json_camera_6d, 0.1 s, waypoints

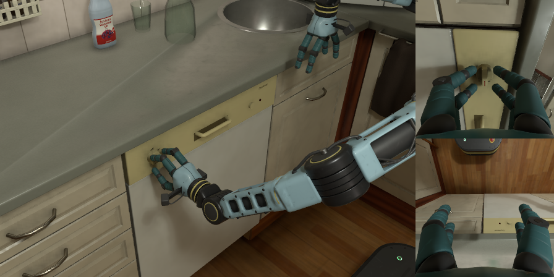R 314 -228 1246, 0 80 60, -73 41 -55, 112, tips 19 -66 131, 19 66 131, -19 66 131, -19 -66 131. L -121 61 1128, -69 -44 58, -1 -79 -61, 27, tips 19 21 131, 19 -21 131, -19 -21 131, -19 21 131. Camera 1524, 1 -80 -60
{"right": {"position": [0.314, -0.228, 1.246], "rotation": [0.687, 0.440, -0.578, -0.726, 0.411, -0.551], "gripper": 0.112, "thumb": [0.019, -0.066, 0.131], "index": [0.019, 0.066, 0.131], "middle": [-0.019, 0.066, 0.131], "ring": [-0.019, -0.066, 0.131]}, "left": {"position": [-0.121, 0.061, 1.128], "rotation": [-0.725, 0.428, -0.540, -0.011, -0.791, -0.612], "gripper": 0.027, "thumb": [0.019, 0.021, 0.131], "index": [0.019, -0.021, 0.131], "middle": [-0.019, -0.021, 0.131], "ring": [-0.019, 0.021, 0.131]}}

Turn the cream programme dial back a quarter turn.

{"right": {"position": [0.314, -0.228, 1.246], "rotation": [0.687, 0.440, -0.578, -0.726, 0.410, -0.552], "gripper": 0.112, "thumb": [0.019, -0.066, 0.131], "index": [0.019, 0.066, 0.131], "middle": [-0.019, 0.066, 0.131], "ring": [-0.019, -0.066, 0.131]}, "left": {"position": [-0.097, 0.078, 1.108], "rotation": [-0.725, 0.427, -0.540, -0.010, -0.791, -0.612], "gripper": 0.028, "thumb": [0.019, 0.021, 0.131], "index": [0.019, -0.022, 0.131], "middle": [-0.019, -0.022, 0.131], "ring": [-0.019, 0.022, 0.131]}}
